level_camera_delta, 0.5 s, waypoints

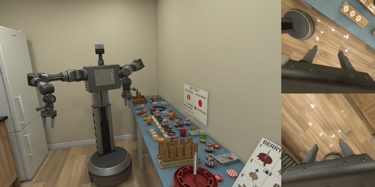R -743 498 1196, -7 97 -25, -95 0 30, 68. L -135 425 1394, 0 100 0, 46 0 -89, 68. Base. Camera 692, -1 22 97, 100 5 0

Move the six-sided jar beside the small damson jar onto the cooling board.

R501500499500500500500 L500501499500501500500 B619498478
